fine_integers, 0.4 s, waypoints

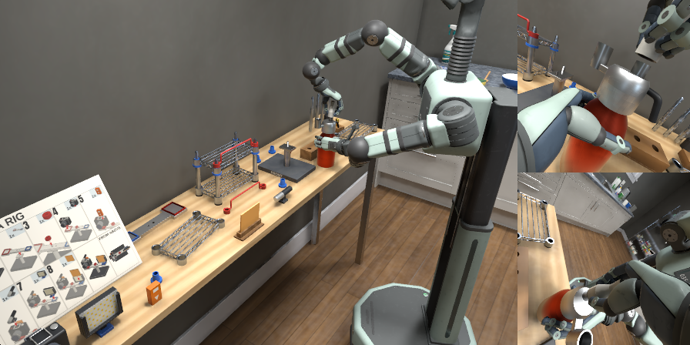R 441 -262 243, 1 -2 -100, -99 -14 -1, 20, tips 13 23 104, 18 55 105, 3 55 105, -10 50 102. L 451 -266 119, 14 -95 -26, -99 -14 -1, 73, tips 15 5 105, 18 -84 106, 4 -78 106, -10 -80 102. Base. Camera 428 1490 914, 16 -86 -49, -98 -18 1
44102,-26175,24266,23610,-20608,288,1959,1278,2251,10423,1762,5451,10519,322,5489,10484,-1036,5022,10239,45064,-26588,11853,15209,-13239,11678,7326,1461,502,10462,1841,-8408,10585,371,-7760,10582,-1036,-8006,10244,0,0,0

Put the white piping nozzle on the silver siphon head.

44149,-26211,23250,23608,-20611,288,445,1402,4003,9902,1732,4354,10105,359,4821,10216,-1036,5040,10245,44915,-26614,11565,15212,-13278,11661,5826,1286,-3782,10337,1705,-6257,10841,321,-6626,10399,-1007,-7262,10259,-5,-4,-1
